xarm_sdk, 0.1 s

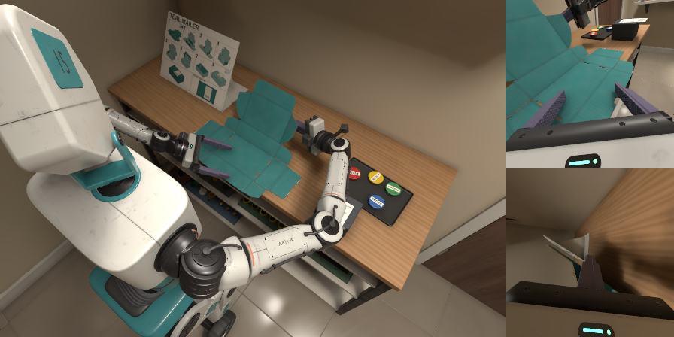R 674 -83 911, 33 89 -32, -11 -30 -95, 0. L 437 46 819, 51 -73 -46, -82 -57 0, 122. Base. Camera -5 -419 1701, 44 34 -83, 59 -81 -2
right.set_servo_cartesian([674.4, -83.5, 910.9, -108.4, 0.0, -20.3])
right.set_gripper_position(0)
left.set_servo_cartesian([436.5, 46.2, 818.7, 179.9, -62.5, -54.9])
left.set_gripper_position(809)
base.move(0.0, 0.0, 0.0)

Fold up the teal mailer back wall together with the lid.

right.set_servo_cartesian([634.6, -81.1, 926.2, -109.4, -0.1, -11.5])
left.set_servo_cartesian([434.5, 49.0, 801.1, 175.1, -59.9, -50.1])
